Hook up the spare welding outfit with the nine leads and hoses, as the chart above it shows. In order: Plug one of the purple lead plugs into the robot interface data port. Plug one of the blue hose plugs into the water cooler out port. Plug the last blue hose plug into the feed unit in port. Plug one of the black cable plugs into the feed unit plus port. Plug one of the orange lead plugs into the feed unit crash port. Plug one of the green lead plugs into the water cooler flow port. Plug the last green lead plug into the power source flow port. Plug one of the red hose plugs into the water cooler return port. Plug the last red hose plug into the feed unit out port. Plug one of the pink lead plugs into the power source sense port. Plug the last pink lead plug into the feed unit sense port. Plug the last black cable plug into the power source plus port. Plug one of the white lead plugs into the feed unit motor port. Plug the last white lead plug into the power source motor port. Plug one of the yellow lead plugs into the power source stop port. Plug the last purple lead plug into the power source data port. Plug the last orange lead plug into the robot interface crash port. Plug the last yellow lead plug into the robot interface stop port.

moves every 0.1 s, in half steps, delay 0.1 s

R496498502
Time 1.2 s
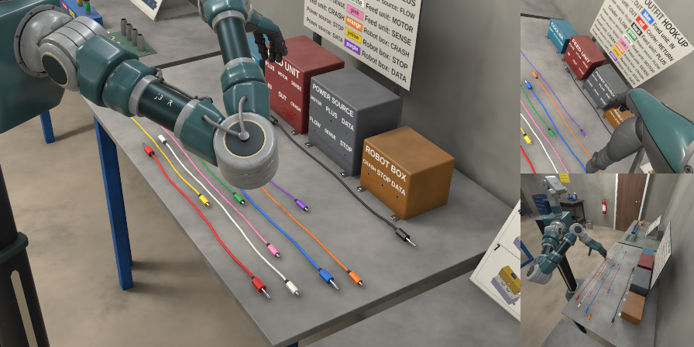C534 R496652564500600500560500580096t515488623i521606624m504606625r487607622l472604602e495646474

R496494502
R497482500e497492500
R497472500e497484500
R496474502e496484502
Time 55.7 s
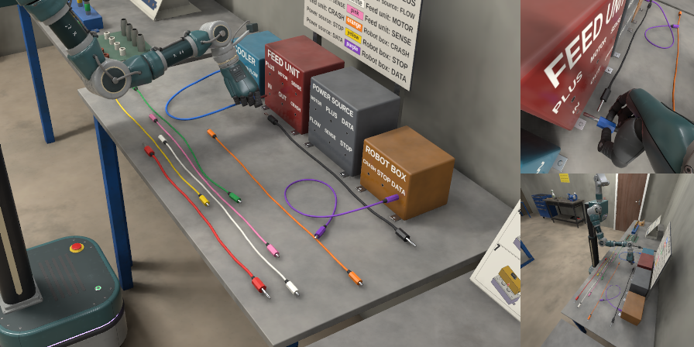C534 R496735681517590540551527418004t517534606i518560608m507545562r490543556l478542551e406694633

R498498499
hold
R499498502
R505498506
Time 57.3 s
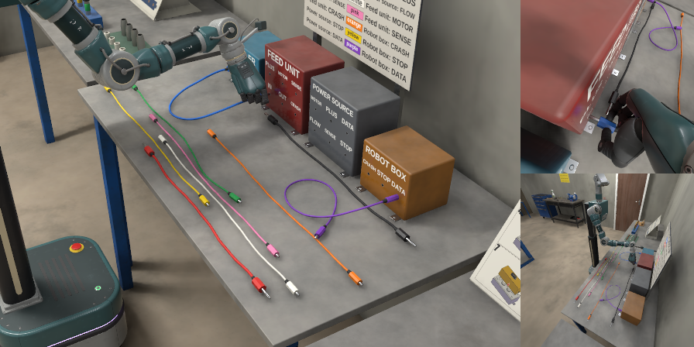C534 R501735683516591539549527417004t517534606i518560608m507545562r490543556l478542551e411691637

R508498509e516488501
R506500506500502500500e513490504
R508500507
R510498507
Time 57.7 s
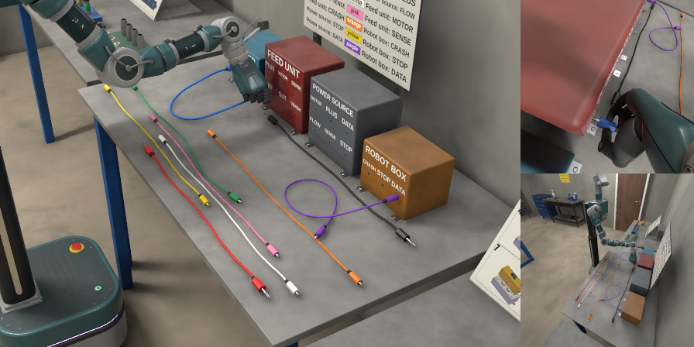C534 R502735684516591538549527417004t516534606i518560608m507545562r490543556l478542551e414689637

R512496508502502501500
R514496509
R513494511500502500500
R515494513t505522486i505477483
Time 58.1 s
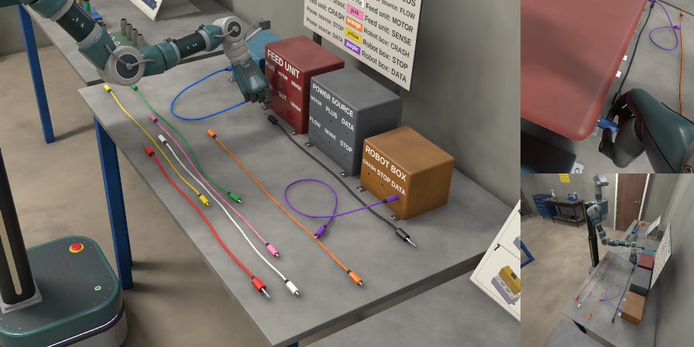C534 R503735684516591538547527416004t515534606i518560608m507545562r490543556l478542551e415688638

R514494515501502498500
R512498514
R509498511
R508498509
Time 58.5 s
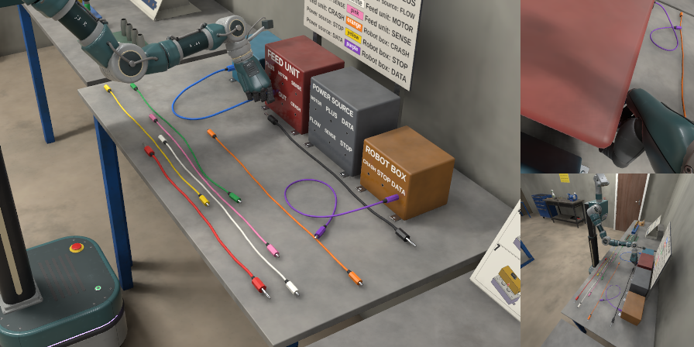C534 R505735686517591538547527416004t515534606i518560608m507545562r490543556l478542551e416687640

R510498507
R512496508
hold
R512496508
R512496510503500497500
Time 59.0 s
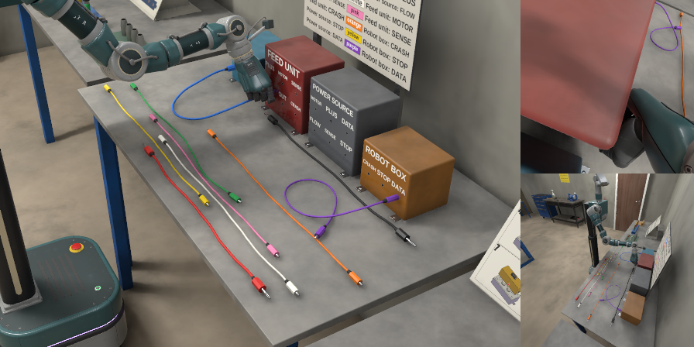C534 R505735686517591538547527416004t515534606i518560608m507545562r490543556l478542551e417687640

R512496510509504486500
R512496510514506477500
R512496510510504482500
R512496510
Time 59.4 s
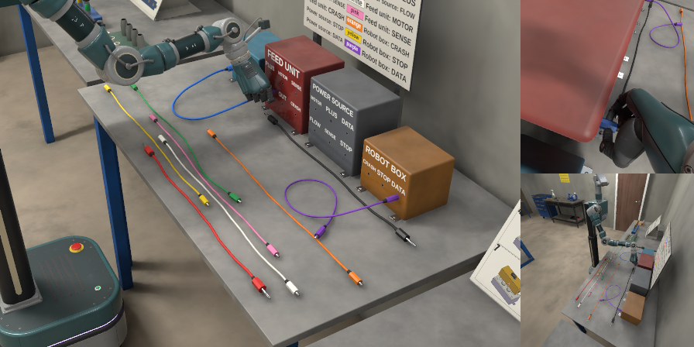C534 R505735686525587542546527416004t514534605i518560608m507545562r490543556l478542551e413689638

hold
hold
R505498506t503512494i502487493
R500498500500500500500t500501500i500499500
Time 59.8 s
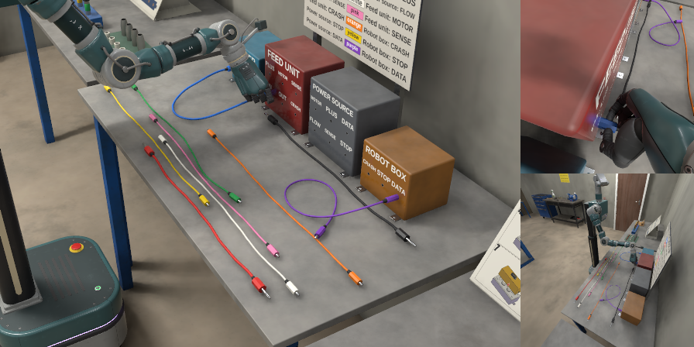C534 R505735686528586543546527416004t514534606i518560608m507545562r490543556l478542551e412690637

R498500499t500499500i500501500
R498498499t500498500i500501500
R495484496t500497500i500501500
R488468490t500497500i500502500
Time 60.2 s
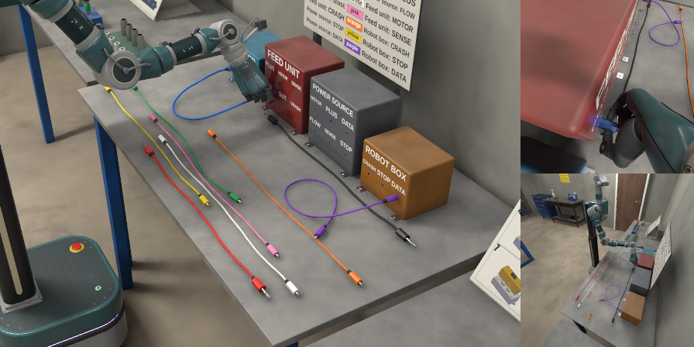C534 R505734686528586543546527416006t514532606i518562609m507545562r490543556l478542551e412690637

R473454481t501494500i499506499m500499504r500499502l500499503
R457450472t502496500m500498507r500498506e484512459
R450460467t503498500i500503499m500499508l501498506
R450472472t502500501m500499507r500499503l501500504
